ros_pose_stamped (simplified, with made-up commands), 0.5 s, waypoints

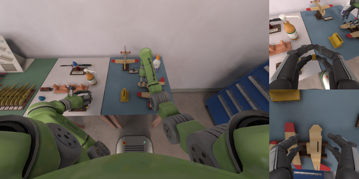R 583 -82 82, -8 0 -100, 100 1 -8, 74, tips 18 -45 147, 18 45 146, -18 45 146, -18 -45 146. L 392 290 191, 69 -26 -67, -35 -94 0, 0, tips 18 6 146, 18 -7 146, -18 -12 147, -18 11 147. Base. Camera 102 -1 715, 53 -1 -85, -2 -100 0
right_pose: {position: {x: 0.5825, y: -0.0815, z: 0.0822}, orientation: {x: -0.705, y: -0.708, z: 0.027, w: 0.029}}
right_gripper: {position: 0.0745}
right_thumb: {thumb_x: 0.0184, thumb_y: -0.0453, thumb_z: 0.1467}
right_index: {index_x: 0.0184, index_y: 0.0451, index_z: 0.1464}
right_middle: {middle_x: -0.0184, middle_y: 0.0452, middle_z: 0.1464}
right_ring: {ring_x: -0.0184, ring_y: -0.0451, ring_z: 0.1464}
left_pose: {position: {x: 0.3915, y: 0.2903, z: 0.1908}, orientation: {x: 0.900, y: -0.161, z: 0.398, w: 0.071}}
left_gripper: {position: 0.0000}
left_thumb: {thumb_x: 0.0184, thumb_y: 0.0062, thumb_z: 0.1455}
left_index: {index_x: 0.0184, index_y: -0.0070, index_z: 0.1457}
left_middle: {middle_x: -0.0184, middle_y: -0.0117, middle_z: 0.1473}
left_ring: {ring_x: -0.0184, ring_y: 0.0113, ring_z: 0.1469}
base: {forward: 0.0000, left: 0.0000, turn_left: 0.000}

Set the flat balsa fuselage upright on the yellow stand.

right_pose: {position: {x: 0.5836, y: -0.0803, z: 0.0427}, orientation: {x: -0.707, y: -0.706, z: 0.025, w: 0.031}}
right_gripper: {position: 0.0460}
right_thumb: {thumb_x: 0.0184, thumb_y: -0.0344, thumb_z: 0.1458}
right_index: {index_x: 0.0184, index_y: 0.0324, index_z: 0.1454}
right_middle: {middle_x: -0.0184, middle_y: 0.0324, middle_z: 0.1454}
right_ring: {ring_x: -0.0184, ring_y: -0.0324, ring_z: 0.1454}
left_pose: {position: {x: 0.3915, y: 0.2903, z: 0.1909}, orientation: {x: 0.900, y: -0.162, z: 0.398, w: 0.070}}
left_gripper: {position: 0.0003}
left_thumb: {thumb_x: 0.0184, thumb_y: 0.0049, thumb_z: 0.1450}
left_index: {index_x: 0.0184, index_y: -0.0040, index_z: 0.1441}
left_middle: {middle_x: -0.0184, middle_y: -0.0040, middle_z: 0.1442}
left_ring: {ring_x: -0.0184, ring_y: 0.0037, ring_z: 0.1439}
base: {forward: -0.0009, left: -0.0006, turn_left: 0.000}
